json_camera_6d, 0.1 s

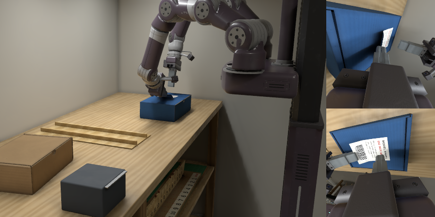R 38 -114 1824, -12 99 -6, 33 9 94, 0. L 2 -68 1735, 28 35 89, 20 -93 30, 0. Base. Camera 447, 2 -97 -23
{"right": {"position": [0.038, -0.114, 1.824], "rotation": [-0.938, -0.092, 0.334, 0.326, 0.093, 0.941], "gripper": 0.000}, "left": {"position": [0.002, -0.068, 1.735], "rotation": [-0.938, -0.093, 0.333, 0.200, -0.932, 0.302], "gripper": 0.000}, "base": [0.000, 0.000, 0.000]}

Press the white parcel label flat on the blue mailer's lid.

{"right": {"position": [0.032, -0.086, 1.815], "rotation": [-0.938, -0.094, 0.334, 0.326, 0.096, 0.941], "gripper": 0.000}, "left": {"position": [0.001, -0.063, 1.734], "rotation": [-0.939, -0.093, 0.331, 0.200, -0.931, 0.304], "gripper": 0.000}, "base": [0.000, 0.000, 0.000]}
